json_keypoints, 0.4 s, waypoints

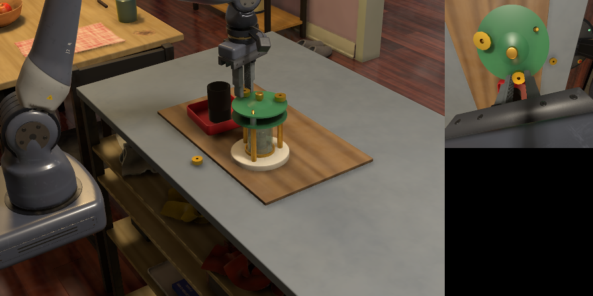R 527 -85 165, 0 0 -100, -97 -25 0, 23. Base. Camera -214 -1224 842, 44 73 -52, 85 -53 -4
{"arm": {"points": [526.8, -84.5, 284.7, 547.4, -79.2, 164.7, 505.6, -90.1, 164.8]}, "base": [0.0, 0.0, 0.000]}

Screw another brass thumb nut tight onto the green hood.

{"arm": {"points": [526.6, -84.8, 285.0, 534.8, -91.8, 165.0, 518.8, -79.5, 164.9]}, "base": [-0.1, -0.1, 0.000]}
